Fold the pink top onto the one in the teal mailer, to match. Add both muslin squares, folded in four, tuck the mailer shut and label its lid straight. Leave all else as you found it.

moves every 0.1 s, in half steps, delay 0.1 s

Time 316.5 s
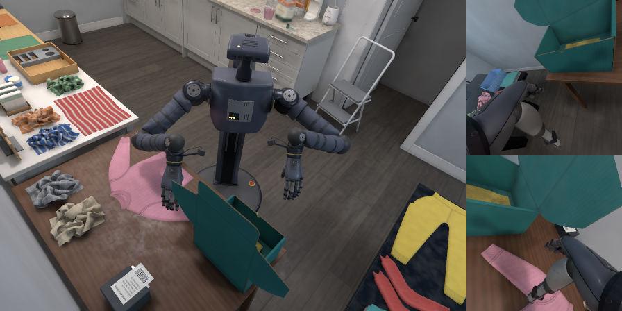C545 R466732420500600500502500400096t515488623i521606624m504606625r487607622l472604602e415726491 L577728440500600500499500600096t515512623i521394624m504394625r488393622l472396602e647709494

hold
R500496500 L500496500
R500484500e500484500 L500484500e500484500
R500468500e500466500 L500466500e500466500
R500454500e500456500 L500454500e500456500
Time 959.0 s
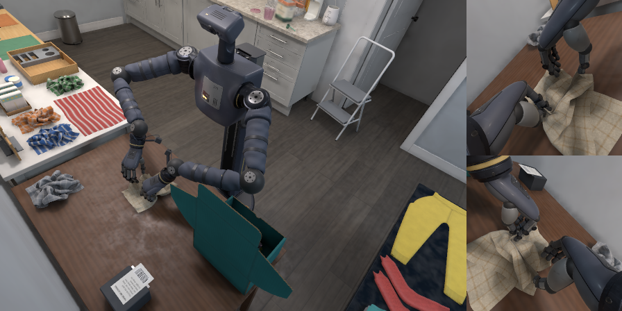C545 R416751458511599496468500405043t515518624i521575625m504576625r487576622l472577609e381683552 L435757440497599512596499529000t509452620i522451625m504438623r487448622l472447610e535694415

R496474496e496482497
R490486485506502499500e500482482
R486498473513504498500
R483504466516504496500
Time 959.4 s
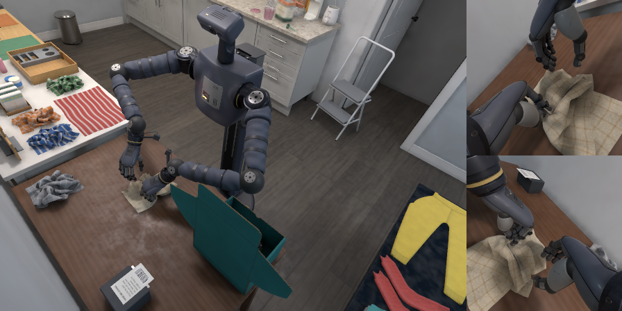C545 R414747456512599499467503406043t515518624i521575625m504576625r487576622l472577609e381679548 L435757440497599512596499529000t509452620i522451625m504438623r487448622l472447610e535694415

R483504466516502496500
R483502466516502496500
R484502468516504496500
R484504468514504497500
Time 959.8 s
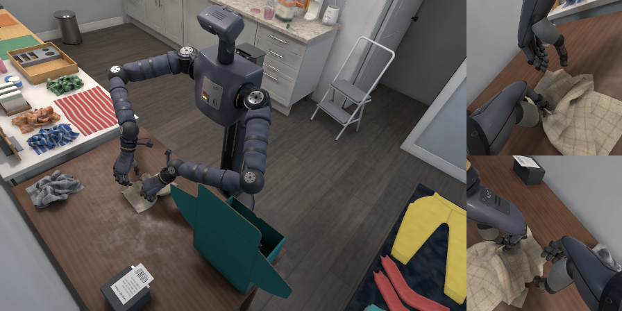C545 R411748449515598511465516408043t515518624i521575625m504576625r487576622l472577609e384677539 L435757440497599512596499529000t509452620i522451625m504438623r487448622l472447610e535694415

R485504470514502497500
R491502482
hold
hold
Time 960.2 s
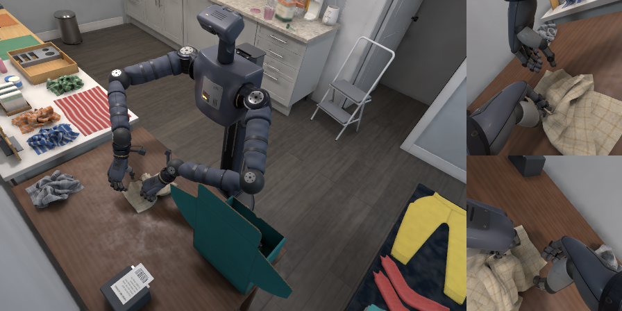C545 R408748444517597519464524410043t515518624i521575625m504576625r487576622l472577609e386677533 L435757440497599512596499529000t509452620i522451625m504438623r487447622l472447610e535694415

R498500501500502500500
hold
hold
hold
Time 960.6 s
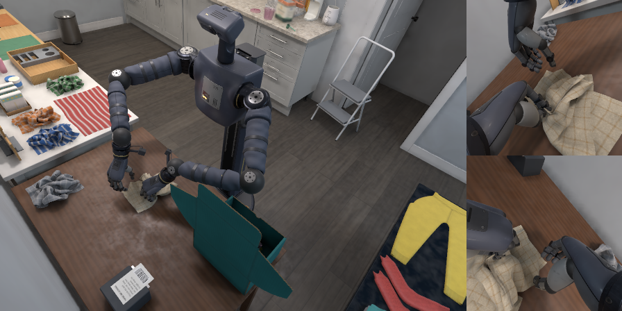C545 R408748444517597519463524410043t515518624i521575625m504576625r487576622l472577609e386677533 L435757440497599512596499529000t509452620i522451625m504438623r487447622l472447610e535694415

hold
R503498501
hold
hold
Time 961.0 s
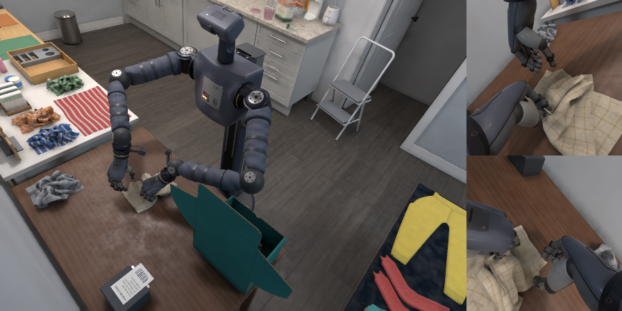C545 R409748444517597519463524410043t515518624i521575625m504576625r487576622l472577609e386677533 L435757440497599512596499529000t509452620i522451625m504438623r487447622l472447610e535694415

hold
R506512499501506502500
R513524495501514502500
R517528494501518502500
R517528494501518502500e512508483
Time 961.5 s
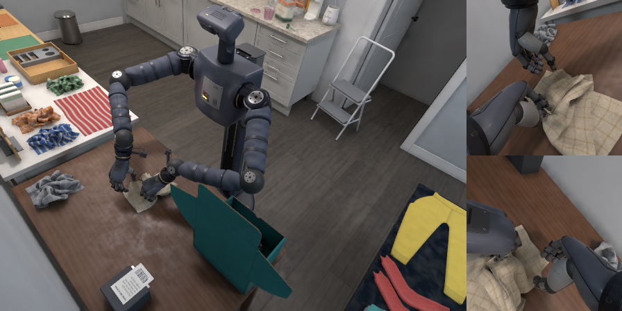C545 R410751444517597518457524413043t515518624i521575625m504576625r487576622l472577609e388679531 L435757440497599512596499529000t509452620i522451625m504438623r487447622l472447610e535694415

R515528495501518502500
R515524495500516500500
R510516497500510500500
hold
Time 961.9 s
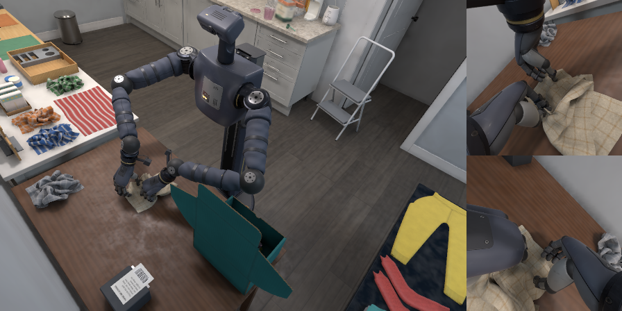C545 R414757442519597516447524419043t516518624i521575625m504576625r487576622l472577609e390681528 L435757440497599512596499529000t509452620i522451625m504438623r487447622l472447610e535694415

hold
hold
R500502500
R500504500
R501504502
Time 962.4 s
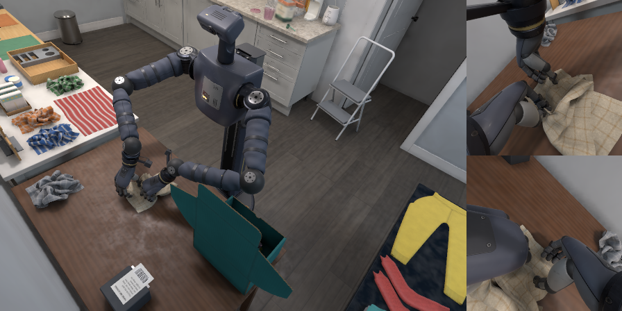C545 R414757442519597516446524419043t515518624i521575625m504576625r487576622l472577609e390681527 L435757440497599512596499529000t509452620i522451625m504438623r487447622l472447610e535694415

R501504502
hold
R500502500
hold
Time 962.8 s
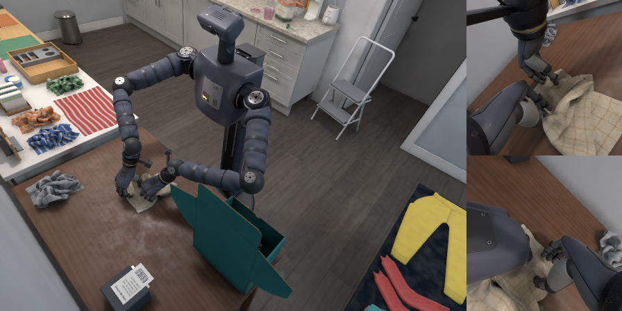C545 R414758442519597516446524419043t515518624i521575625m504575625r487576622l472577609e391682528 L435757440497599512596499529000t509452620i522451625m504438623r487447622l472447610e535694415

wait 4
R501502502m501500500
hold
hold
R500502500
hold
hold
R500502500m499500501
R493502495
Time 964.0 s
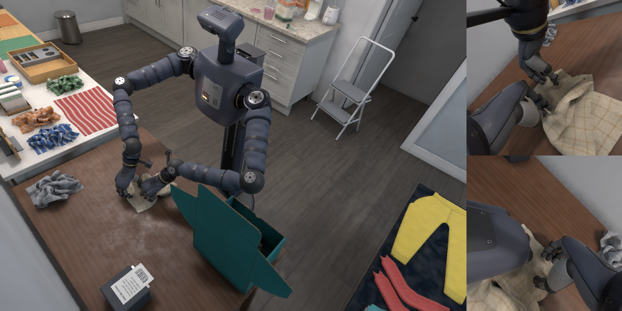C545 R414758443519597516446524419042t515518624i521575625m505575625r487576622l472577609e391682528 L435757440497599512596499529000t509452620i522451625m504438623r487447622l472447610e535694415

R487502488
R484504486
R482506487m500502501
R482506487m500503501
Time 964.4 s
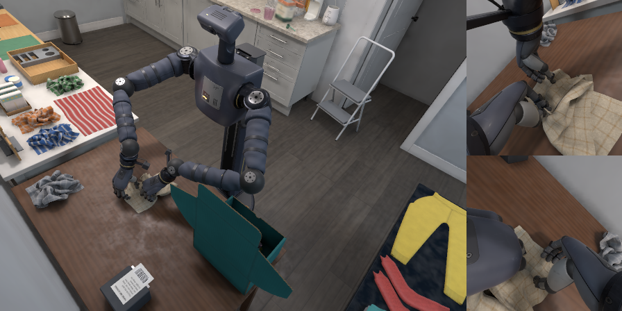C545 R411759440519597516446524419040t516518624i521573625m504572625r487576622l472577609e392682526 L435757440497599512596499529000t509452620i522452625m504438623r487447622l472447610e535694415

R482506487i500502500m500504501
R482508487i500503500m500505501
R482508487m500506501
R482508487i500505501m500507501
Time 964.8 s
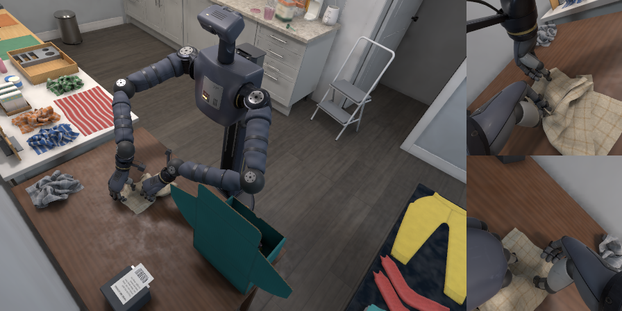C545 R407759437519597516446524419039t515518624i521572625m504572624r487576622l472577609e393683525 L435757440497599512596500529000t509452620i522452625m504438623r487447622l472447610e535694415

R482508487m500508502 Li496524487
R482510487i500506501
R482510487m500507502
R480510488i500506501
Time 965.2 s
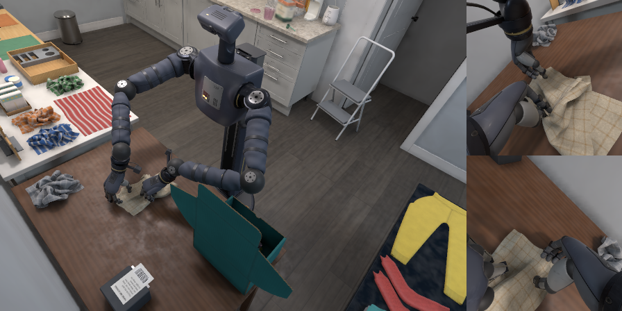C545 R404759434519597516446524419041t515518624i521573625m504574624r487576622l472577609e394683523 L435757440497599512596500529000t507450619i521455624m504436623r487449622l472447610e535694415

R481510489m500508502
R487510493i500507501
Lt513472483
Ri500508501m499508503
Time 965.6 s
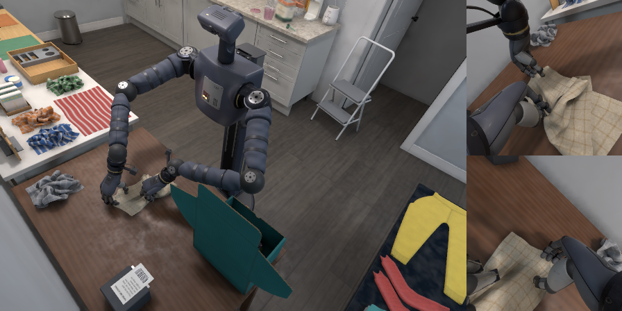C545 R402759432519597516446523419041t515518624i521573625m504574625r487576622l472577609e395684521 L435757440497599512596500529000t507450619i521455624m504436623r487449622l472447610e535694415

Rm499508503
R497500499500500500500i500508501
R496486502m499509502
R496472504500498500500i500505500
R498458505498496501500i500497499m500500499
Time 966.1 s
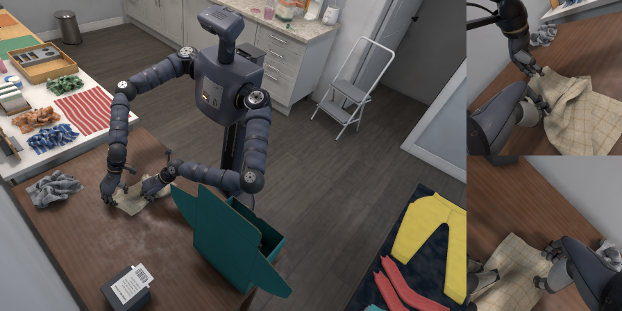C545 R401757432518597516446523419047t515518624i521580626m504580627r487576622l472577609e395683522 L435757440497599512596499529000t506450619i521455624m504436623r487449622l472447610e535694415

R500454509496496502500i500495499m501494498
R506466526493488504500
R512478541489478505500i500497500m500496499
R513484552487474505500m500498500e462484562
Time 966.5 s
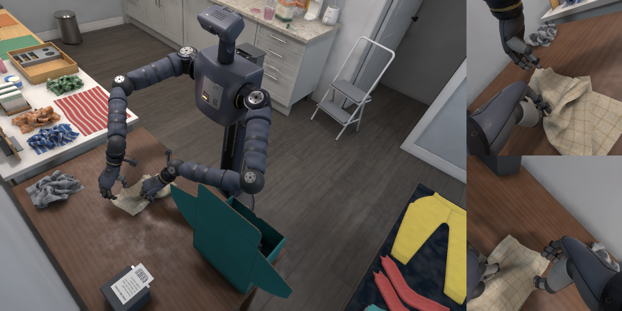C545 R402749436515598513452518414044t515518624i521576625m504577625r487576622l472577609e388679530 L435757440497599512596499529000t506450619i521456624m504436623r487449622l472447610e535694415

R514486554487474505500e465484565
R515486553488476504500e472494564
R515486553488476504500e476498564
R515488553488474504500e479498564
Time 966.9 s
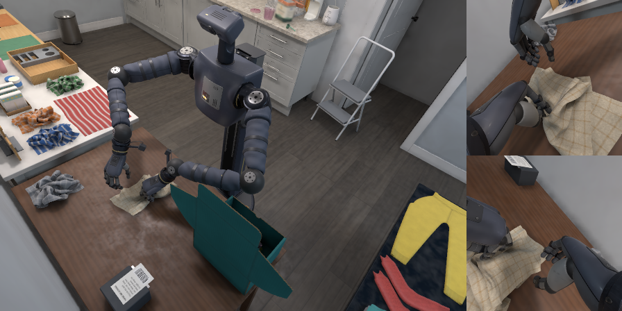C545 R404746446510599506466509406042t515518624i521575625m504575625r487576622l472577609e383677541 L435757440497599512596499529000t506450619i521456624m504436623r487449622l472447610e535694415

R519490551487474505500e482498563
R536498545486476503500e489506550
R556506535486478503500e496516536
R565512530487478502500e498522528
